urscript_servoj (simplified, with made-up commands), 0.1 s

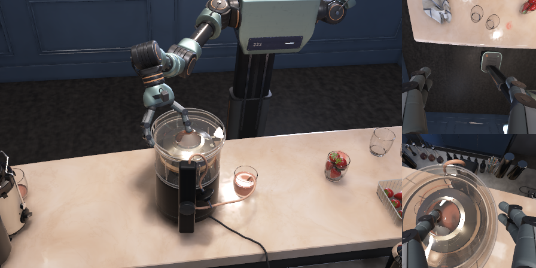R joints 73 34 52 37 -103 56, 695 -488 318, 51 21 -84, 34 -94 -4, 104, tips 0 -61 145, 12 59 147, -12 60 147. L joints 17 136 86 -45 110 -93, 324 497 517, 0 0 -100, 0 -100 0, 126, tips 0 75 145, 12 -74 147, -12 -74 147. Torso joints 936. Camera 1631 -563 1119, -75 14 -65, 15 99 4
right: servoj([1.2782, 0.5913, 0.9101, 0.6377, -1.7899, 0.9831])
right: rq_move(46)
right: set_thumb([0.000, -0.061, 0.145])
right: set_index([0.012, 0.059, 0.147])
right: set_middle([-0.012, 0.060, 0.147])
left: servoj([0.2931, 2.3760, 1.4955, -0.7832, 1.9173, -1.6263])
left: rq_move(0)
left: set_thumb([0.000, 0.075, 0.145])
left: set_index([0.012, -0.074, 0.147])
left: set_middle([-0.012, -0.074, 0.147])
set_torso([0.936])

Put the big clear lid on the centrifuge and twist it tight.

right: servoj([1.2826, 0.5889, 0.9032, 0.6297, -1.7931, 0.9804])
right: rq_move(65)
right: set_thumb([0.000, -0.055, 0.145])
right: set_index([0.012, 0.055, 0.147])
right: set_middle([-0.012, 0.056, 0.147])
left: servoj([0.2921, 2.3764, 1.4953, -0.7827, 1.9165, -1.6266])
